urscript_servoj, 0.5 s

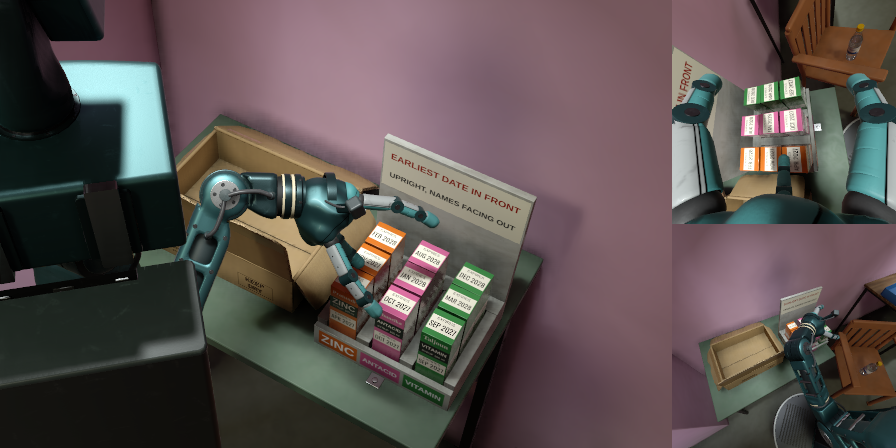R joints 39 -3 130 -66 -69 -159, 201 -362 1037, -38 -66 -64, -24 74 -63, 148, tips 0 -84 153, 73 42 152, -73 42 152. Torso joints 722. Camera -524 -100 2002, 63 -17 -76, -22 -98 3
servoj([0.6851, -0.0550, 2.2665, -1.1475, -1.2020, -2.7748])
rq_move(0)
set_thumb([0.000, -0.084, 0.153])
set_index([0.073, 0.042, 0.152])
set_middle([-0.073, 0.042, 0.152])
set_torso([0.722])

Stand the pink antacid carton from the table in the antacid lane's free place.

halt
